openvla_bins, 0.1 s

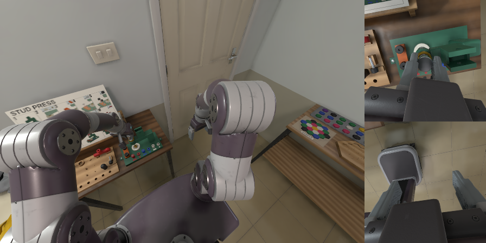R 91 62 656, 0 64 77, 86 -40 33, 94. L -308 78 701, -5 36 93, 98 -15 11, 27. Base. Camera 741, 0 -64 -77

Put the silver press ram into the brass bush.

128 128 128 128 128 128 255 128 128 128 128 128 128 49 128 128 128
